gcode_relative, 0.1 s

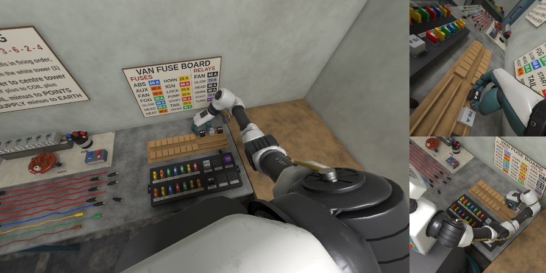R 513 -232 46, 0 0 -100, 21 98 0, 25, tips 15 27 124, 24 66 126, 6 67 125, -10 40 66, -21 39 59. Base. Head -25 55. Camera 58 -35 720, 52 -24 -82, -42 -91 0

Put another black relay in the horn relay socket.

G91 G1 X0.0 Y0.0 Z0.0 A0.0 B0.0 C0.0 S8.5
M100 (thumb) 0.1 2.2 -0.7
M100 (index) 0.1 -1.2 -0.5
M100 (middle) -0.5 -1.7 -0.6
